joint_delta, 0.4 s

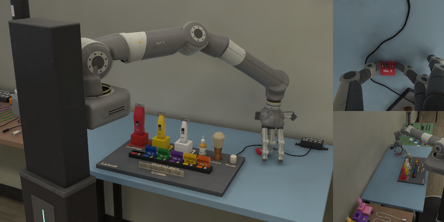R joints 17 81 -29 48 15 71 80, 686 -343 24, -3 4 -100, -80 -61 0, 41, tips 0 -34 175, 30 107 170, 0 30 177, -30 106 170. Torso joints 868. Base. Camera -792 -969 732, 74 58 -33, 61 -79 0

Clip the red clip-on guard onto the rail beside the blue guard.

R499399526652514434403486t500504499i500499501m500496499r500500500 B500500500
